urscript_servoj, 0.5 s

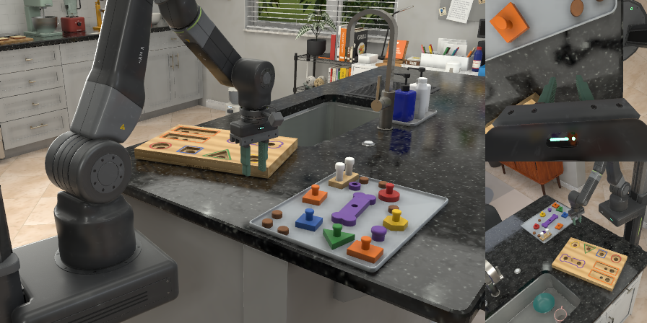R joints -12 31 102 0 47 -78, 472 25 79, 0 0 -100, -100 0 0, 38. Torso joints 524. Base. Camera -248 -881 531, 56 75 -35, 80 -60 -1
servoj([-0.2174, 0.5364, 1.7839, 0.0044, 0.8190, -1.3605])
rq_move(167)
set_torso([0.524])
set_base([0.000, 0.000, 0.0000])

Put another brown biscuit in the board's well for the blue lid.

servoj([0.0400, 0.5463, 1.8555, -0.0033, 0.7350, -1.6270])
